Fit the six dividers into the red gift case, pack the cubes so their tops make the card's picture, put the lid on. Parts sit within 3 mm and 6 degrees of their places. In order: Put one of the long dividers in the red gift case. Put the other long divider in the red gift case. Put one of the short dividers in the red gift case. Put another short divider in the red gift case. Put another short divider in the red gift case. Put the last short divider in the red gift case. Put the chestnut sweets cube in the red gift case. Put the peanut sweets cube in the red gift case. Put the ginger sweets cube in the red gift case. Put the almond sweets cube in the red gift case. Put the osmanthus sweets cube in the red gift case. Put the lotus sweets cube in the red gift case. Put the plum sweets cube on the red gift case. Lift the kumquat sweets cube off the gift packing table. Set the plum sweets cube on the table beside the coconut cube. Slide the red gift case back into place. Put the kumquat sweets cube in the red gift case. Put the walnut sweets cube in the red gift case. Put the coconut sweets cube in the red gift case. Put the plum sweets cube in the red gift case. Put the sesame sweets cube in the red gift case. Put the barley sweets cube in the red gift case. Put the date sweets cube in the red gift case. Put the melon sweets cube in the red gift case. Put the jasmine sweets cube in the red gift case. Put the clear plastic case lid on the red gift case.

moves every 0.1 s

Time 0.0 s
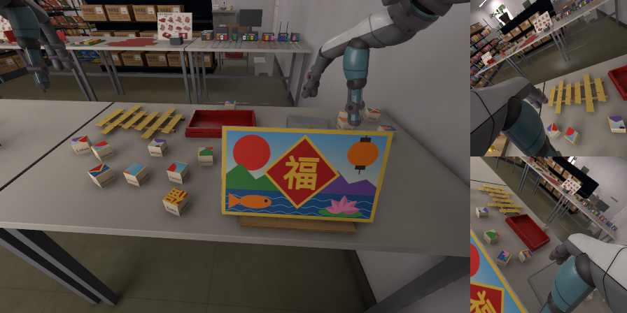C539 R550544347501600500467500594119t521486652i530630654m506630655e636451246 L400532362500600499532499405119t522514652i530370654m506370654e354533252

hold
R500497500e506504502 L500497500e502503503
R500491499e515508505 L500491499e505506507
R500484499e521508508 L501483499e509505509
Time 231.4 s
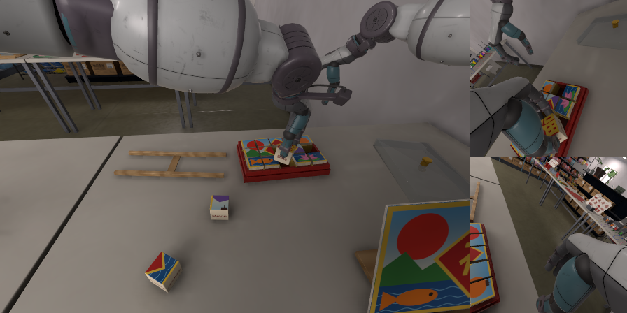C539 R571568415500600500426500567053t522522653i530595655m506594655e644510301 L536580358489599492457488411039t522472653i530412655m505412655e422497298

L504501536501465503500e535513514
L505501536501465503500e536526517
L505504536501465503500e536543520
L503510529501472503500e530546517
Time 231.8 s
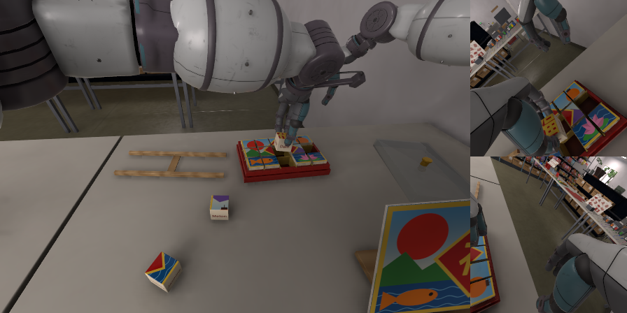C539 R571568415500600500426500567053t522522653i530595655m506594655e644510301 L537581372491599488504488401039t522472653i530412655m505412655e436507304

L502518517501483502500e518542512
L500518506e507530507
L500510501501498501500
hold
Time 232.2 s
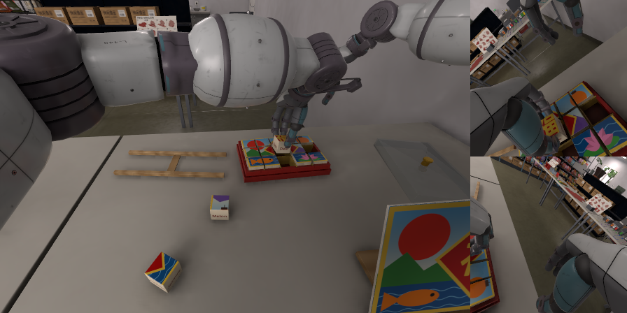C539 R571568415500600500426500567053t522522653i530595655m506594655e644510300 L538586374491599487514488402039t522472653i530412655m505412655e441519307

hold
Lt499489498
L500501500
L500502499501501500500e498508501
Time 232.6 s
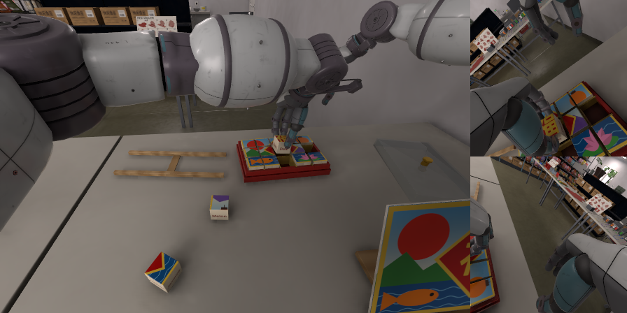C539 R571568415500600500426500567053t522522653i530595655m506594655e644510301 L538586374490599488514489402039t521472653i530413655m505412655e441519307

L501503498501502499500e495512501
L501504498e497516502
L500505500e500513502
L501504502e503510502
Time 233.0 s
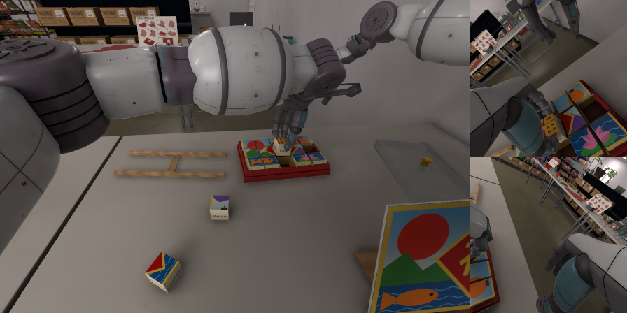C539 R571568415500600500426500567053t522522653i530595655m506594655e644510301 L538588374491599489512490401039t520472653i530413655m505412655e439525308

L502502503
L502503501t501490498
L500504499502500499500
L498505497504500497500
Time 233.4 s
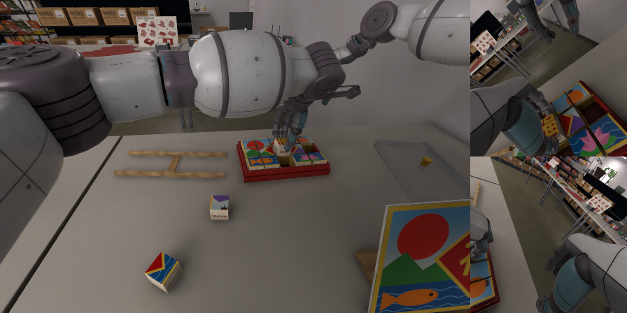C539 R571568415500600500426500567053t522522653i530595655m506594655e644510301 L539589375492599490512491401039t521472653i530413655m505412655e439527308

L497505497505500496500
L496505496506500495500
L497505496506500495500
L498504497505501496500
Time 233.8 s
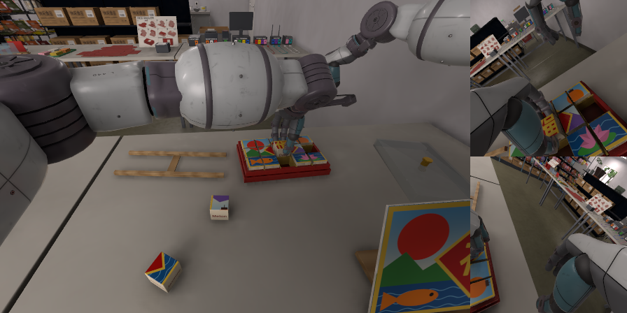C539 R571568415500600500426500567053t522522653i530595655m506594655e644510301 L538591373498600498512498401039t521472653i530413655m505412655e433529307

L499502499503500497500
L500501499501500499500
hold
hold
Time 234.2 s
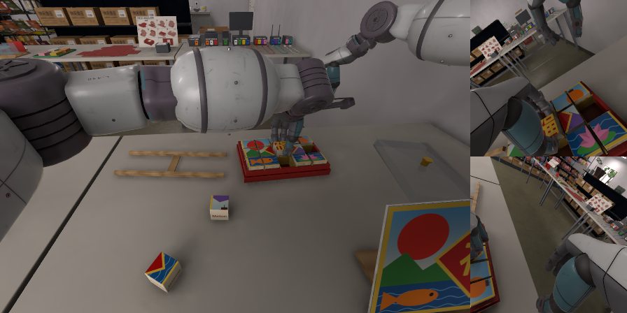C539 R571568415500600500426500567053t522522653i530595655m506594655e644510301 L538591373500600500511500401039t521472653i530413655m505412655e431530307

L500499500t501491499i499505499m501503499
Lt501497500i500502500m500501500
Lt500501500i500499500m499500500
Lm500499500
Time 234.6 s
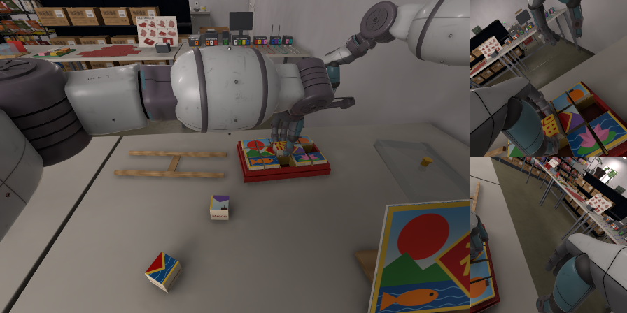C539 R571568415500600500426500567053t522522653i530595655m506594655e644510301 L538591373500600500511500401042t521474653i530412655m505412655e431530307

Li500499500m500499500
Lt500501500i500499500m500498500
Lt500502500i500497500m500497500
L500498500t500505500i500494500m500495500
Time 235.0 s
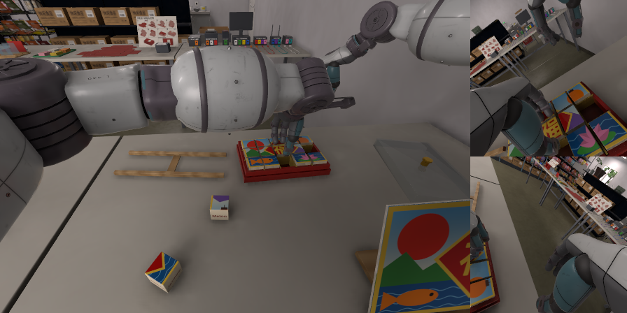C539 R571568415500600500426500567053t522522653i530595655m506594655e644510301 L538591373500600500511500401045t521475653i530410655m505410655e431530307

L500491500t500504500i500495500e499492499
L500482500t500502500i500498500e500488499
L500474500e499484498
R499500499 L498473500t501500500
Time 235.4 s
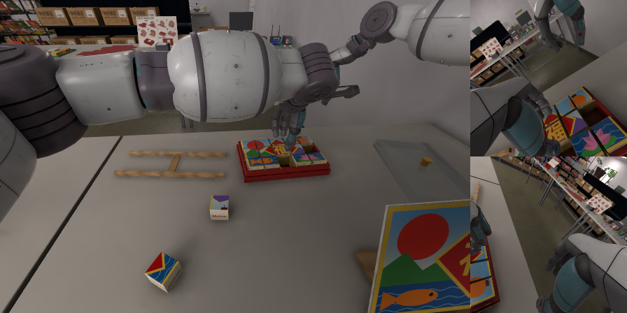C539 R571568415500600500426500567053t522522653i530595655m506594655e644510301 L538584373500600500511500401052t521479653i530406655m505406655e431526307

R493501492500495500500 L491484499
R485503482500488500500 L480500497500501500500
R474504471500479500500 L461504495500502500500e461502490
R466505462500473500500 L445499493500503500500e445500483
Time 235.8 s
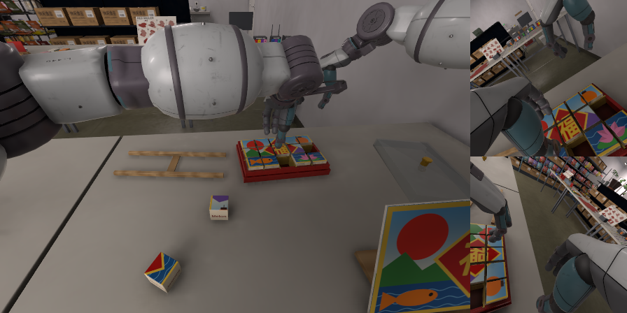C539 R565569409500600500416500555053t522522653i530595655m506594655e644511300 L530582372500600500510500400052t521479653i530406655m505406655e423525305

R461505455499469500500 L434494492500504500500e437498477
R460505453499467500500 L432493491499504500500e437499473
R460506453499467501500 L433494491499504500500e440499470
R460507453499467501500 L434494491499504500500e443498467
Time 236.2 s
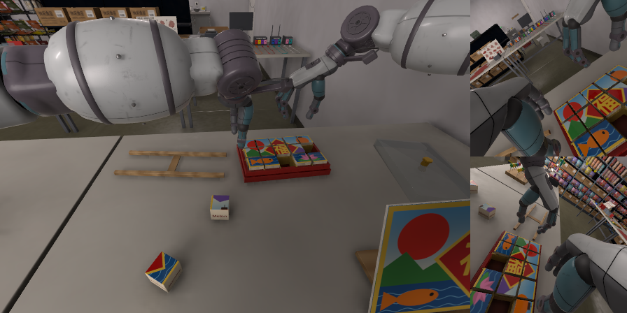C539 R548572389500600501400500508053t522522653i530595655m506594655e644513302 L500579368500600500504500400052t521479653i530406655m505406655e398524294

R460506453499467500500 L434494491499504500500e443500463
R459506453499467500500 L433494491499503500500e446503461
R459506453498467500500 L432494491499503500500e450502459
R460507453498467500500 L433495492500504500500e453503457
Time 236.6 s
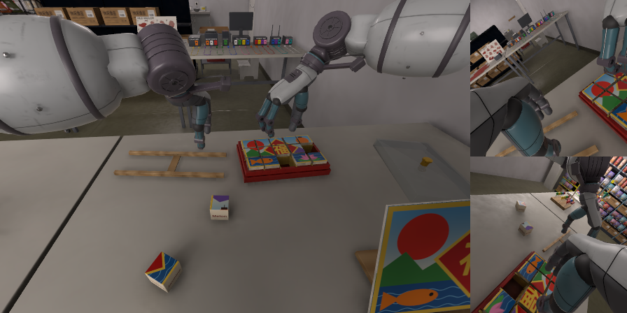C539 R532574370500600501407500463053t522522653i530595655m506594655e638512308 L473577365500600500499500400052t521479653i530406655m505406655e376525279

R460506453499467500500 L433494492500504500500e456502455
R459506453499467500500 L433495491499504500500e460505455
R459506453499467500500 L433493491499503500500e464504455
R459506453498467500500 L433494491500503500500e467505454
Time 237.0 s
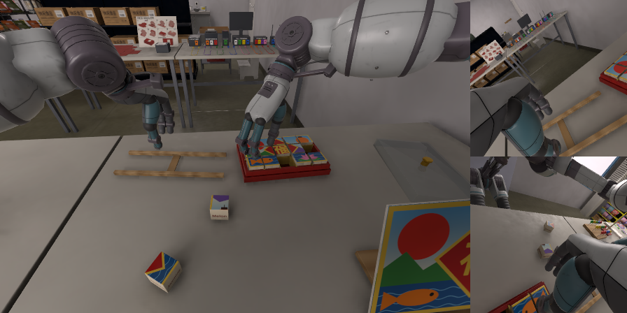C539 R516576351499600501433500426053t522522653i530595655m506594655e627509317 L446574361500600499493499400052t521479653i530406655m505406655e359526260

R460507453499467500500 L433494491500504501500e471503455
R459506453499467500500 L434494491500504501500e474502455
R459507453499467499500 L433495491499503500500e477505457
R460507455499468499500 L433494491500503500500e480504458
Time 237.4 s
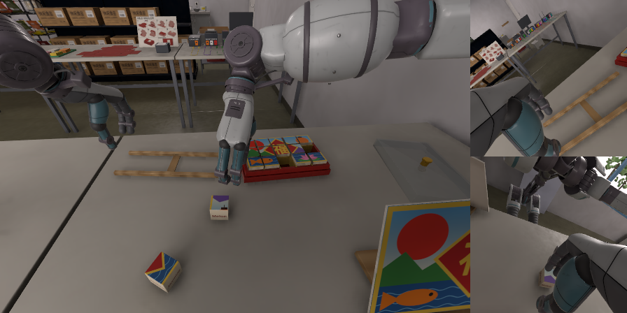C539 R500579333500600500474500404053t522522653i530595655m506594655e608506327 L419572358500600499488499401052t521479653i530406655m505406655e348528242

R467513461499473500500 L434495492500504500500e483505461
R475518471499479500500 L440494492500504500500e487504467
R487522484499489500500 L453496494e491504476
R495521494500496500500 L468497496500501500500e494503483
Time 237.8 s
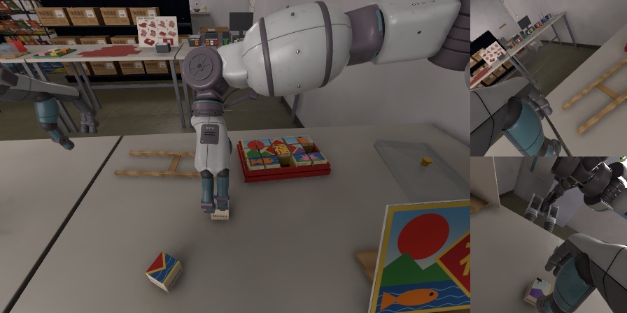C539 R491585323501600500498500400053t522522653i530595655m506594655e592506334 L399571355500600499484499401052t521479653i530406655m505406655e343530228

R501513500500500501500 L484499498e497501491
L494499499
R501500500
hold
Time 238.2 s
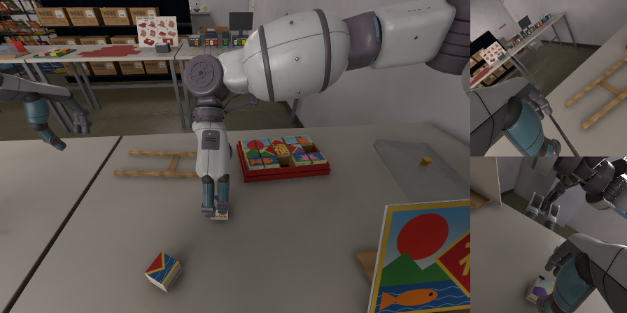C539 R491588322500600500498500400053t522522653i530595655m506594655e592508335 L394570354500600499483499401052t521479653i530406655m505406655e341530226

hold
R500505500
R500510499
R501513499
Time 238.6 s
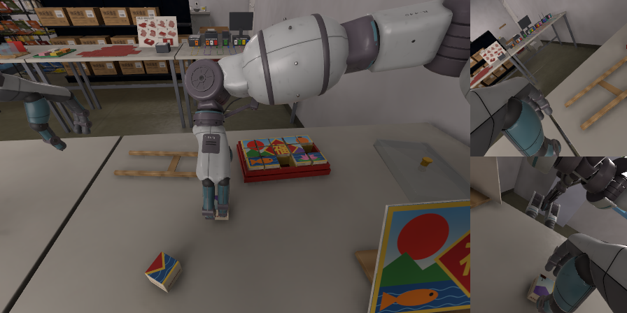C539 R491590322500600500498500400053t522522653i530595655m506594655e592509335 L394570354500600499483499401052t521479653i530406655m505406655e341530226

R500511500
R500510500
R500508500
R500505500
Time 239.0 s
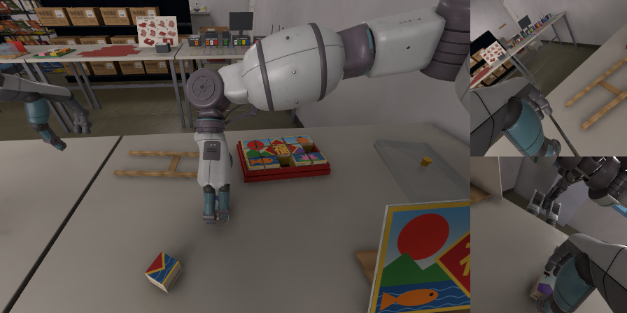C539 R491595322500600500498500400053t522522653i530595655m506594655e592510335 L394570354500600499483499401052t521479653i530406655m505406655e341530226

hold
hold
Rt500503500i500497500m500497500
R500501500t500506500i500493500m500494500
Rt500506500
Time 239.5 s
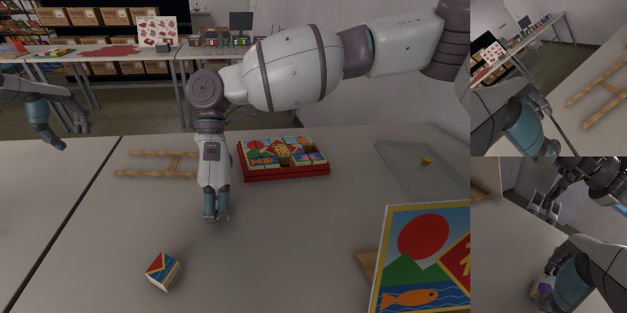C539 R491595322500600500498500400047t522524653i530592655m506592655e591511336 L394570354500600499483499401052t521479653i530406655m505406655e341530226

Rt500505500i500493500m500494500
Rt500499500i500496500m500494500
Rt500503499i500496499m500499499
Rt500508499i500495499m500499499
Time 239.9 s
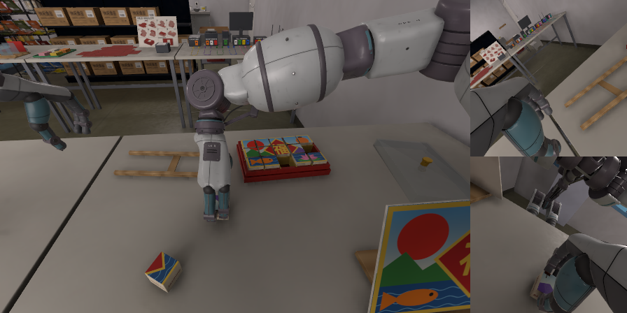C539 R491595322500600500498500400041t522525653i530586655m506587655e591511336 L394570354500600499483499401052t521479653i530406655m505406655e341530226

R500498500t501513497i500494498
R500488500t501512498m500498499
R501476500t501512498i499492498m500496499
R505464504501506500500
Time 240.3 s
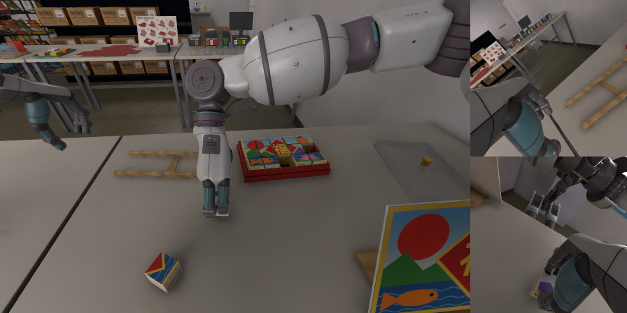C539 R491589322500600500498500400040t522528653i530587655m506588655e592509335 L394570354500600499483499401052t521479653i530406655m505406655e342530226

R510460508501513500500
R518469514501522500500
R524484518501529500500
R527495521501533500500
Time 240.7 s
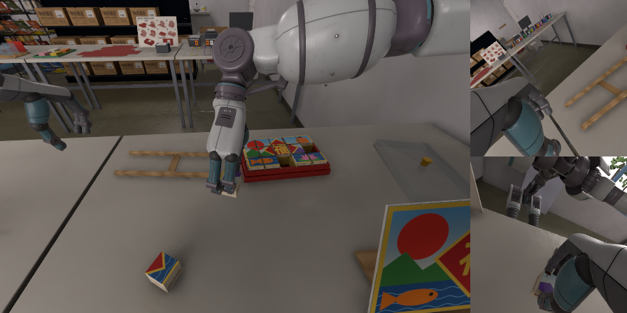C539 R499579328500600502465502406040t522527653i530587655m506588655e606504328 L394570354500600499483499401052t521479653i530406655m505406655e341530226

R527498522502534500500
R527499522502534500500
R527499521502533500500e545509472
R527500522502533501500
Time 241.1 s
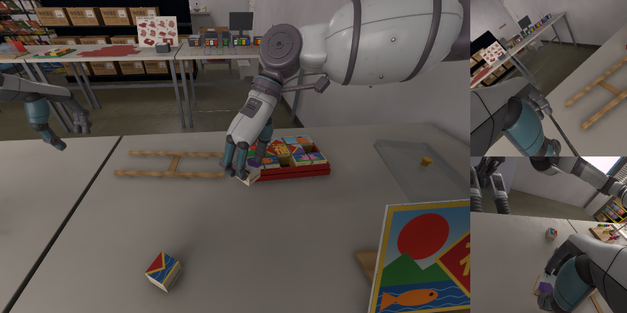C539 R510578337502600504426504433040t522527653i530587655m506588655e625506317 L394570354500600499483499401052t521479653i530406655m505406655e341530226

R527500522502534501500
R526499522502534500500
R526499521502533500500
R526500521502533499500
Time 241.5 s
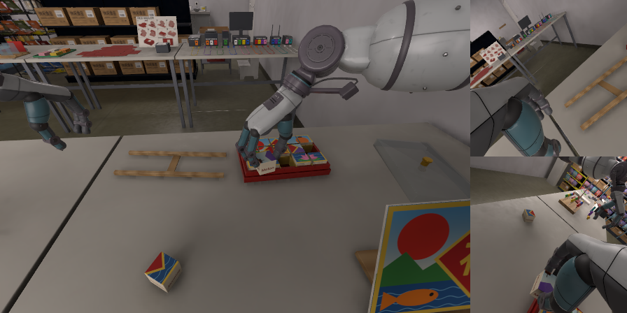C539 R521578346504600504403505474040t522527653i530587655m506588655e640509305 L394570354500600499483499401052t521479653i530406655m505406655e341530226

R527500522502534499500
R526499522502534499500
R526499522502533499500e520509478
R526499522502533498500e517509481
